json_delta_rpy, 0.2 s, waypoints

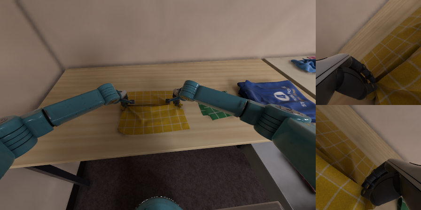R 607 -158 815, 1 0 -100, 100 -3 1, 0, tips 16 43 122, 21 57 125, 4 56 124. L 621 132 816, 2 0 -100, -100 2 -2, 0, tips 18 -43 122, 23 -57 125, 4 -51 123. Base. Head -6 49. Camera 158 -8 1330, 66 -7 -75, -10 -99 0

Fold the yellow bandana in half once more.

{"right": {"position": {"x": 1.9, "y": 0.2, "z": 28.8}, "rotation": {"roll": -0.1, "pitch": -0.6, "yaw": 0.3}, "thumb": {"thumb_x": 2.6, "thumb_y": 19.3, "thumb_z": -8.8}, "index": {"index_x": -1.6, "index_y": -16.1, "index_z": -6.7}, "middle": {"middle_x": 0.0, "middle_y": -7.0, "middle_z": -2.0}}, "left": {"position": {"x": 0.5, "y": 0.0, "z": 28.7}, "rotation": {"roll": -0.1, "pitch": -0.5, "yaw": 0.5}, "thumb": {"thumb_x": 0.5, "thumb_y": -20.2, "thumb_z": -10.0}, "index": {"index_x": -2.8, "index_y": 16.9, "index_z": -7.1}, "middle": {"middle_x": 0.6, "middle_y": 2.4, "middle_z": -1.7}}, "base": {"forward": -0.1, "left": -0.1, "turn_left": 0.0}}
